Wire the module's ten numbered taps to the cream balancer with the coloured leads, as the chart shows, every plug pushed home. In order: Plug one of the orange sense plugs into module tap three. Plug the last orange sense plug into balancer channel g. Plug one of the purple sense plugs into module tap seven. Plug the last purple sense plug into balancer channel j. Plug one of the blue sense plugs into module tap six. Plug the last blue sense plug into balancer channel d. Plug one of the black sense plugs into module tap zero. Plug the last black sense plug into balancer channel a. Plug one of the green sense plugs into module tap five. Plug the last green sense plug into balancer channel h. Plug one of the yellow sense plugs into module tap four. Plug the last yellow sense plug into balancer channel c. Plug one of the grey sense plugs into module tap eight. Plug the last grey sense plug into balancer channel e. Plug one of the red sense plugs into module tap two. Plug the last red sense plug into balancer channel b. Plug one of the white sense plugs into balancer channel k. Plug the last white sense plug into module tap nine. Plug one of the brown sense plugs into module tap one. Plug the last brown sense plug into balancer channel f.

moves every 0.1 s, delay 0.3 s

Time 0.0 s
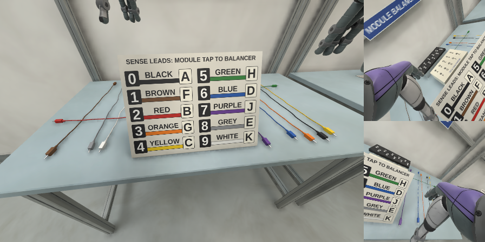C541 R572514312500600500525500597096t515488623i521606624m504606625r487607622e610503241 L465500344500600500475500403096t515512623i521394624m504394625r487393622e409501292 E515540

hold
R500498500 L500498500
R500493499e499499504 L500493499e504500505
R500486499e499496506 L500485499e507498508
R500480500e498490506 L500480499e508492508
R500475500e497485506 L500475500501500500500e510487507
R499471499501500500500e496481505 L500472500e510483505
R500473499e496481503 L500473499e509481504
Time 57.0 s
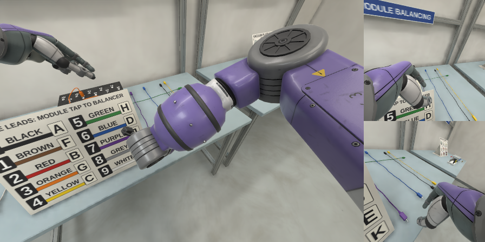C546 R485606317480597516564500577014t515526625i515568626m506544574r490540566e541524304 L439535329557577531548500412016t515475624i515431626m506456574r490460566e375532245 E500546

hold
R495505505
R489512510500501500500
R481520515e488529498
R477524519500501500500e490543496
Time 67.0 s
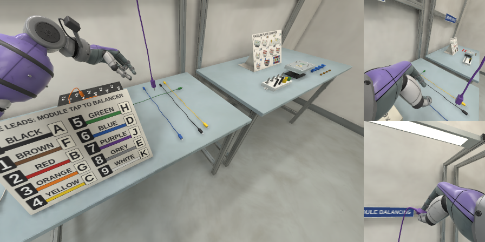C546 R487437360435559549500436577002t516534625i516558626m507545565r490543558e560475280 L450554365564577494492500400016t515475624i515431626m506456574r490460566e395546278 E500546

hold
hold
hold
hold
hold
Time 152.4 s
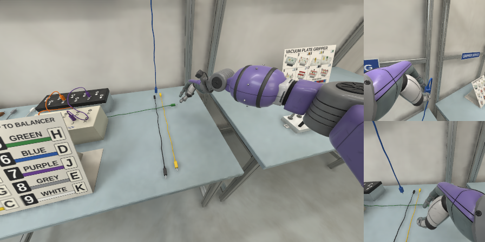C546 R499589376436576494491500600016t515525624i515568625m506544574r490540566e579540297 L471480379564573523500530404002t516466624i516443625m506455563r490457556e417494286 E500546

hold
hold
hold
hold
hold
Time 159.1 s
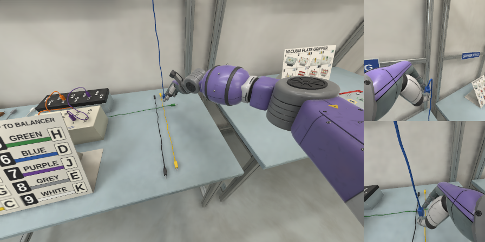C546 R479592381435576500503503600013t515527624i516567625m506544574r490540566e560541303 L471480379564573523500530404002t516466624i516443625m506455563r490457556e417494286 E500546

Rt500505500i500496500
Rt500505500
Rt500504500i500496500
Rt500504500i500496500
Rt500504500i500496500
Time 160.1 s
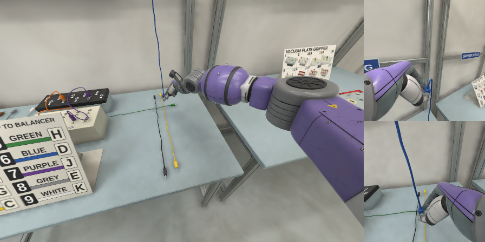C546 R478591382435576500503503600003t515534625i515560626m506544574r490540566e559541303 L471480379564573523500530404002t516466624i516443625m506455563r490457556e417494286 E500546

Rm500500497r500500497
Rm500500497r500500497
Rm500500497
Rm500500497r500500497
R501499499 L499500500
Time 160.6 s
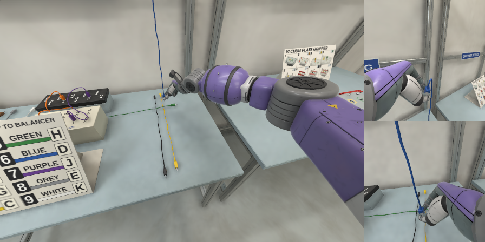C546 R478591382435576500503503600001t515536624i516559625m506544570r490540562e559541303 L471480379564573523500530404002t516466624i516443625m506455563r490457556e417494286 E500546

R508497497500502500500m500500497r500501497e509492500 L492502499499499500500
R518493496500504499500 L483506497498498500500
R531487492500506499500m500500497r500501498 L471510495496497499500e482503490
R541482489500508500500 L461513494495496499500
R547480488501509500500m500500497r500501498 L455514493494495499500
R547478487501509500500 L455515493494495500500
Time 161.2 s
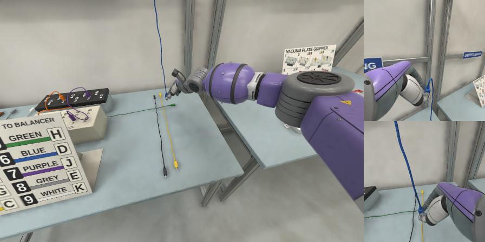C546 R485588380436577503508503600001t515536624i516559625m507544565r490541558e567537302 L465482377564573522503527404002t516466624i516443625m506455563r490457556e413494284 E500546

R542474487500508500500 L460521492494495500500
R537468488500507500500 L466528492494495500500
R530460489500506500500 L472535491493494499500e475514483
R526455488500505500500 L477540490493494499500e476513483
R522452489500504500500 L480540489493495499500
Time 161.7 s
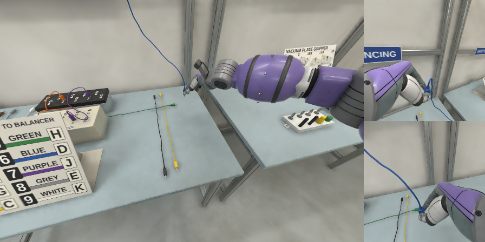C546 R507576374437576514523501597001t515536624i516559625m507544563r490542556e588530293 L443492374563575520512517402002t516466624i516443625m506455563r490457556e401500277 E500546

R522453489500504499500 L481543489493495499500
R520455489500503499500 L482541490494494499500
R516459487 L486541491494494500500
R502472482500497500500e509487489 L498540495495494500500
R486489477500493500500e504491494 L514539499497494500500
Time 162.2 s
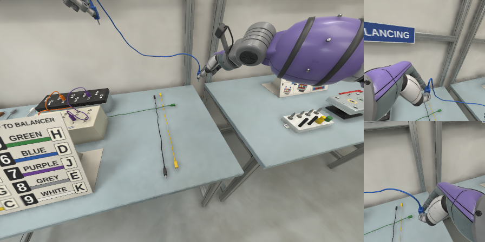C546 R520552368439577520531500595001t515536624i516559625m507544563r490542556e598520285 L433513368563576518522505403002t516466624i516443625m506455563r490457556e390509269 E500546

R472503473500488500500 L526540503498494500500
R464510470500486500500 L533538504499494500500
R461514469499485500500 L536537504500494500500e506502509
R460514468500485500500 L536538504500494500500e508500512
R460513468500484500500 L536538504500493500500
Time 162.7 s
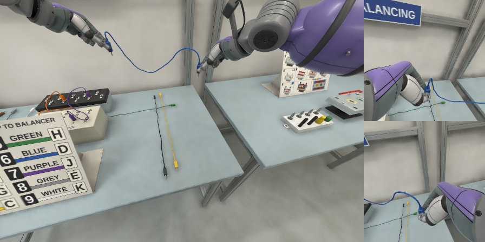C546 R512547356437577512518500598001t515536624i516559625m507544563r490542556e600517283 L440534368561577521533500406002t516466624i516443625m506455563r490457556e387514268 E500546

R462513470500485501500 L534536505500493500500
R471510477500488501500 L528528504501495500500
R480507484500492500500 L519520503500497500500
R490503491 L509509501500498500500
R496501496499498500500 L503503500
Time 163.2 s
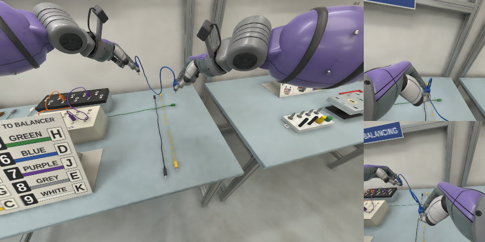C546 R494553341436576496494500600001t515536624i516559625m507544563r490542556e596519287 L456551370558577527542500409002t516466624i516443625m506455563r490457556e392514274 E500546

hold
hold
hold
hold
hold
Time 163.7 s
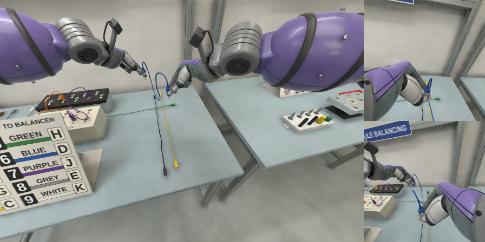C546 R490554337436577492488500599001t515536624i516559625m507544563r490542556e594519288 L460555371557577528545500410002t516466624i516443625m506455563r490457556e394516277 E500546

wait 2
B502503502
B506508504
R499500501 B509513506
L497501502500500499500 B512517508
B515521510
Lt501488497 B518524512
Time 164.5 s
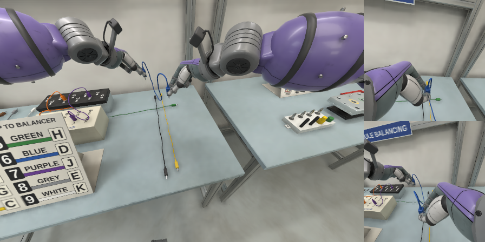C546 R490554338436576492488500599001t515536624i516559625m507544563r490542556e593520290 L460554371557577529545500410002t516466624i516443625m506455563r490457556e393516278 E500546

B521528514
B523531516
B524534517
B526536518
B527538518
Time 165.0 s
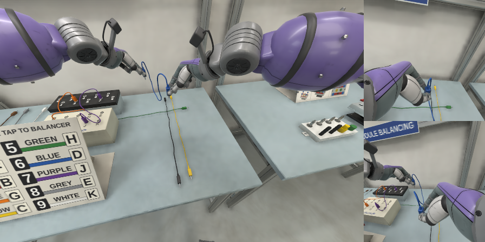C546 R490554338436576492488500599001t515536624i516559625m507544563r490542556e594519289 L460554371558576529545500410003t516466624i516444625m506455563r490457556e393516277 E500546

B528539519
B529540520
B530541520
B529540520
B528539519
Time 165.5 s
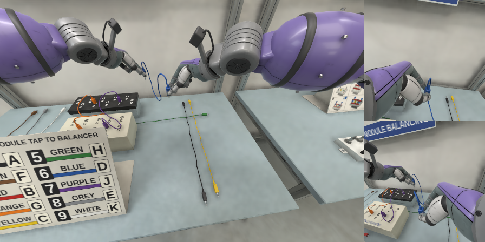C546 R490554338436576492488500599001t515536624i516559625m507544563r490542556e594519288 L460554371558576529545500410003t516466624i516444625m506455563r490457556e394516277 E500546

B526537519
B525535517
B524534517
B522530515
B520527514
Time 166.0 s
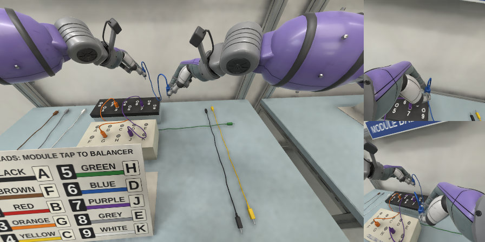C546 R490554337436577492488501599001t515536624i516559625m507544563r490542556e594519288 L460555371558576529544500410003t516466624i516444625m506455563r490457556e394516277 E500546

B517523511
B514519509
B511515508
B508511506
B505506503
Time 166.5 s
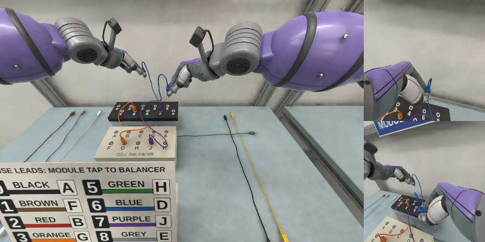C546 R490554337436577492488501599001t515536624i516559625m507544563r490542556e594519288 L460555371558576529544500410003t516466624i516444625m506455563r490457556e394516277 E500546

hold
hold
hold
hold
hold
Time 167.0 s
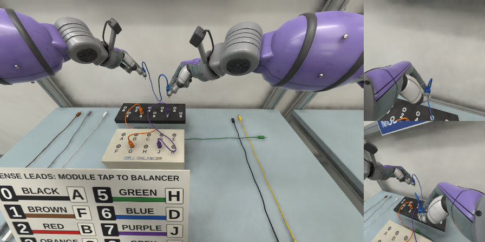C546 R490554337436577492488501599001t515536624i516559625m507544563r490542556e594519288 L460555371558576529544500410003t516466624i516444625m506455563r490457556e394516277 E500546

Rt503514495m500501500r500501500
hold
hold
hold
hold
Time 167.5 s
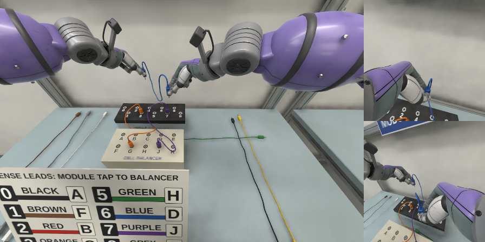C546 R490554337436576492488500599001t515536624i516559625m507544563r490543556e594519288 L460554371558576529544500410003t516466624i516444625m506455563r490457556e394516277 E500546

hold
R495506496500498500500 L506507501500499500500t501487496
R489514492500496500500 L512516503500498500500
R481526486500493500500 L522529505500497500500
R477533483501491500500 L526538507500497500500
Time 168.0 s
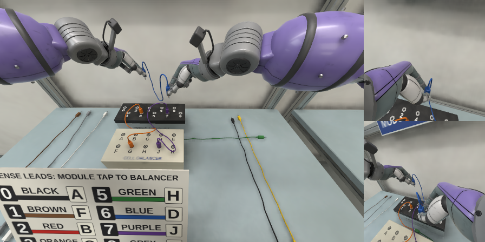C546 R490554337436576492488500599001t517536624i516559625m507545563r490543556e594519288 L460555371558576529545500411003t516466624i516444625m506455563r490457556e394516277 E500546

R480538485501493500500t500513496 L523543506500497500500e517519519
R486541489500495500500 L515544504e513519514
R494541495 L506541501e508520508
R498540498 L502539500e505521505
R500533500 L500532500e503518503
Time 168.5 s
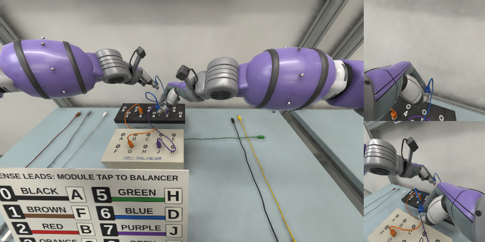C546 R480572329438577484476500597001t516536624i516559625m507545563r490543556e589530293 L471574374556577531549500413003t516466624i516444625m506455563r490457556e402524286 E500546

R500524500 L500524499e502514502
R500510501 L500510500
hold
L500501500500499500500
hold
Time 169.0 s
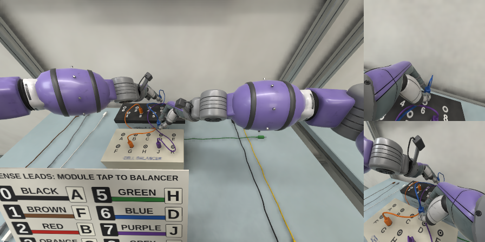C546 R480586329438577484475500597001t516536624i516559625m507545563r490543556e588539293 L471588374556577531549500413003t516466624i516444625m506455563r490457556e403532288 E500546

hold
R495504496
R490509494
R492513495
R497513498
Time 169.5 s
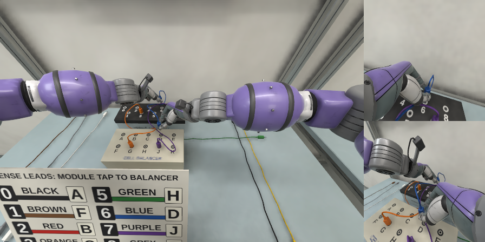C546 R479587329438577484475500597001t516536624i516559625m507545563r490543556e587540293 L471589374556577532550500413003t516466624i516444625m506455563r490457556e403532288 E500546

R500509499
hold
hold
hold
R500501500
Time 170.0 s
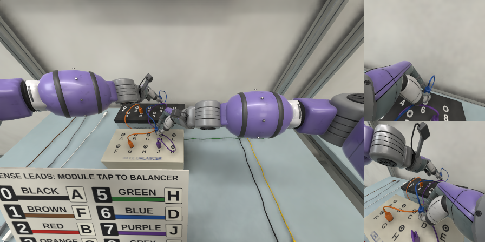C546 R477592328438577484475500597001t516536624i516559625m507545563r490543556e586544293 L471589374556577532550500413003t516466624i516444625m506455563r490457556e403532288 E500546

hold
R500502501
hold
R500502500
R500502499
hold
R500501500
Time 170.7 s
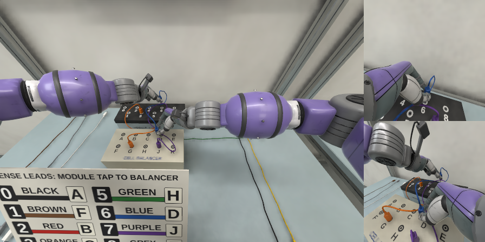C546 R477592328438577484475500597001t516536624i516559625m507545563r490543556e585545293 L471589374556577532550500413003t516466624i516444625m506455563r490457556e403532288 E500546

R500502500
hold
R500502500
R500502500
R500502500
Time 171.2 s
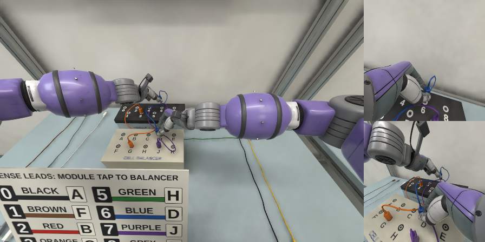C546 R477593328438577484475500597001t516536624i516559625m507545563r490543556e585545293 L471589374556577532550500413003t516466624i516444625m506455563r490457556e403532288 E500546

R500500500
hold
hold
hold
hold
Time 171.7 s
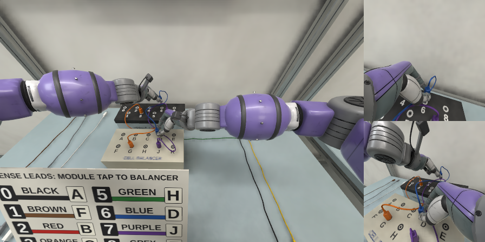C546 R477594328438577484475500597001t516536624i516559625m507545563r490543556e585546293 L471589374556577532550500413003t516466624i516444625m506455563r490457556e403532288 E500546

hold
R500500500
R501499500
R505499503
R508499505
R511500507
R513500508
R513500508
R511500507
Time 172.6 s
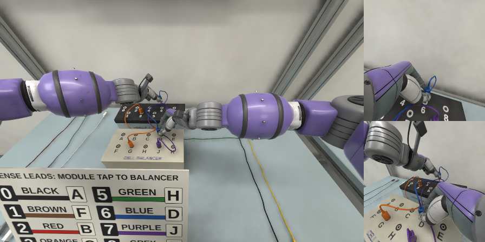C546 R479593329438577484475500597001t516536624i516559625m507545563r490543556e587544292 L471589374556577532550500413003t516466624i516444625m506455563r490457556e403532288 E500546

R506500504
R501499501
R496498498 Lt502486495i502512495
R492497495
R490494493
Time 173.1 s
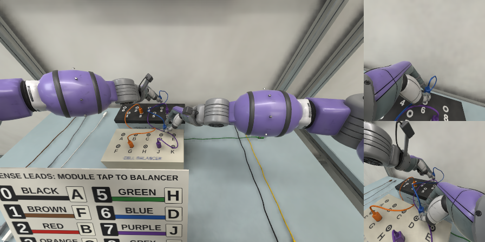C546 R484594332438577484475500597001t516536624i516559625m507545563r490543556e590543291 L471589374556577532550500413003t516466624i516444625m506455563r490457556e403532288 E500546

R490491493
R494487497
R497486499
R499490500
hold
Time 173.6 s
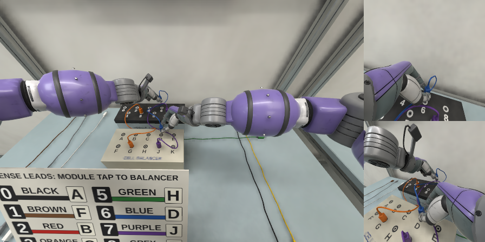C546 R481591330438577484475500597001t516536624i516559625m507545563r490543556e588543292 L471589374556577532550500413002t516465624i516443625m506455563r490457556e403532288 E500546

hold
hold
R500507500 L501507500
R500513500 L501513500
R500515500 L501515500
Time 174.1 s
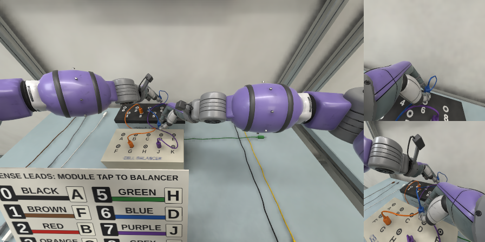C546 R480587329438577484475500597001t516536624i516559625m507545563r490543556e588541293 L471589374556577532550500413002t516465624i516443625m506455563r490457556e403532288 E500546

R500511500 L500511500t501488496i503514495
R500509500 L500508500
R500507500 L500507500
R500505500 L500506500
R500504500 L500505500
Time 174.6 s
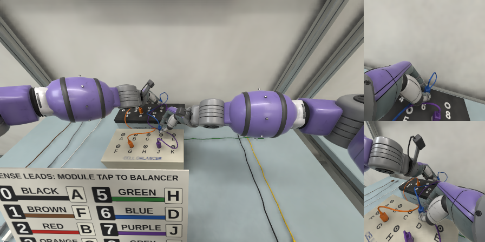C546 R480593329438577484475500597001t516536624i516559625m507545563r490543556e587544292 L472594374556577532550500413002t516465624i517443625m506455563r490457556e404536288 E500546

R500503500
Rt499513495
hold
hold
R500504500t501520492i504480492m500500501 L500503500t501480493i502521491
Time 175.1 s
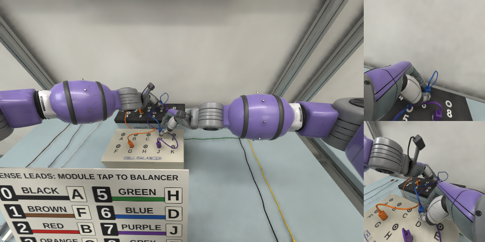C546 R480595330438577484475500597001t516536624i516559625m507545563r490543556e587546292 L472596374556576532550500413002t516465624i518443625m506455563r490457556e404537288 E500546

R500506500t502526489i505475489 L500506500t502475489i503526487
R500507499i504475488 L501507499t503474489i503527487
R500507499i503475488 L501507499t503474489
R499506499m500500499 L502506500
R498505500 L502505501
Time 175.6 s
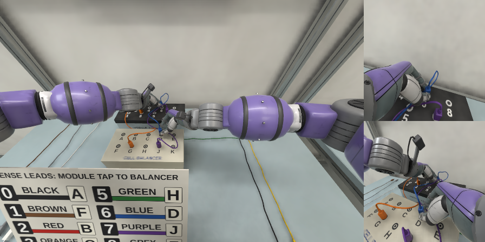C546 R480596330438577484475500597000t515537624i516559625m507545563r490543556e587547292 L472597374556576532550500413001t515465623i518444625m506455563r490457556e404538289 E500546

R499505501 L500505502
R501505502 L499505501
R502506501 L498506499
R502506500 L499506498
R501508499 L500509499
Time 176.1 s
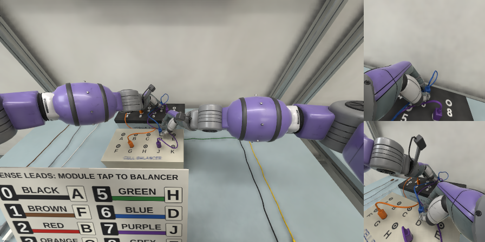C546 R479596330437576484475499597000t515537624i516558625m507545562r490543556e587547292 L472598375556576532550500413001t515465624i516444625m506455563r490457556e405539289 E500546

R500510499 L501512499e503502502
R500513499 L501514499
R500514500 L501516499
R500512500 L500514499
R500510500499500499500e498501501
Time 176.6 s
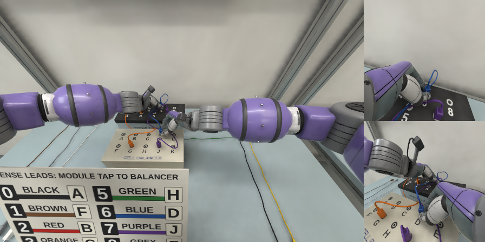C546 R480597330437576485475499597000t516537624i516558625m507545562r490543556e587548292 L472599374556576533550501413001t516465624i516443625m506455563r490457556e405539289 E500546

R500510500 L500512499
hold
R500509500 L500511499
R500505500 L500505500
R500500500t501520492i503481492 L500500501
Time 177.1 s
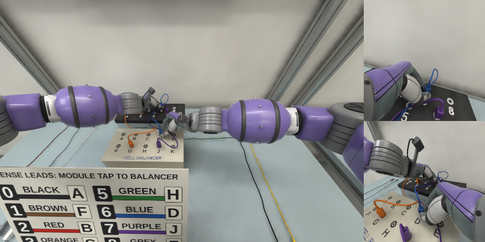C546 R480598330437576485475499597000t517537624i516558624m507545562r490543556e587548292 L472600375556576533550501413001t517465623i517443625m506455563r490457556e405540289 E500546

R500499501t500507498i501493498 L500499501t500481493i503520491m500500502r500500502
Rt501500500i500501500 Lt499495498i500504497m500502507r500502506
Rt501499500 Lt498505501i497493500m500501508r500502508
Rt501499500i500502500 Lt498507501i494492500m500500506
Rt500498500i500502500 Lt499507501i497493500m500500502r500501505
Rt500498500i500503500 Li499497500m500500502
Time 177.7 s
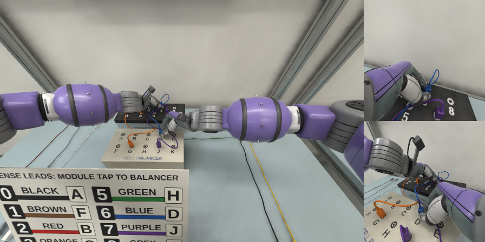C546 R480597329438576484475500597002t516535624i516559625m507545562r490543556e587547292 L472599374556577532550500413001t517465624i520443626m506455565r490458558e405539289 E500546

Rt500498499i500502500 Lt500501500m500500502
Rt500498500i499500500m500500501r500499501
Rt499497500i499501500m500499505r500498505 Lm500500502
R501500500t499496500i500503500m500499504r500497506 L500500500t500501500i500499500
R502495500t499497500i500503500m499499507r500498507 L498495499m500501501
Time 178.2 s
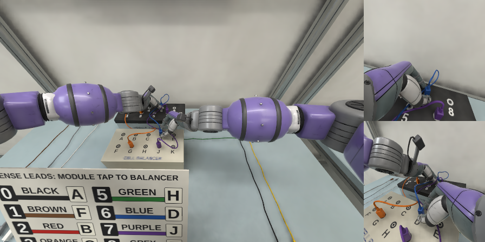C546 R480597330438577484475500597007t517532624i516563625m507545562r490543556e587547292 L472599374556577532550500413012t515472624i515435625m506456573r490460566e405539289 E500546

R505489501t499498500r500499505 L496489497
R508480502m500501504r500500504 L493480496
R511472503m500500502 L490472494e488481492
R511462503m500500503 L489462494e488475491
R510457502m500500502 L490457495e488474490
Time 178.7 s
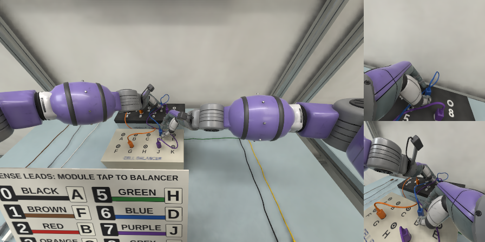C546 R481594330438577484475500597012t516528624i515566625m506543570r490540564e589544291 L471596373556576532550500413013t515472624i515434625m507457574r490460566e403536287 E500546

R510457499499501498500m500500502e508465496 L493457496500502502500e491476491
R510461496498502496500e506466496 L494461498501503504500e494477492
R510469490497505492500m500500501 L496469500502506508500
R509482484495507489500 L498482502502509512500
R509488481494508487500 L500487503503510515500
